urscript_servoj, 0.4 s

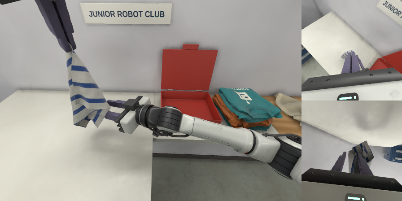R joints 59 21 -75 104 -151 28 34, 510 169 914, 46 85 -26, -88 48 0, 46. L joints 142 31 -101 98 104 -103 112, 465 189 1156, 44 27 -85, 74 -65 18, 3. Torso joints 270. Base. Head 0 40. Camera 155 0 1249, 76 0 -64, 0 -100 0
servoj([1.0247, 0.3721, -1.3125, 1.8179, -2.6313, 0.4965, 0.5908]) # right
rq_move(163) # right
servoj([2.4765, 0.5392, -1.7649, 1.7134, 1.8177, -1.8005, 1.9535]) # left
rq_move(249) # left
set_torso([0.270])
set_base([0.000, 0.000, 0.0000])
set_head([-0.0006, 0.7008])

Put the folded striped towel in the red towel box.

rq_move(236) # right
rq_move(245) # left
set_base([0.000, 0.000, -0.0002])
set_head([-0.0021, 0.7006])
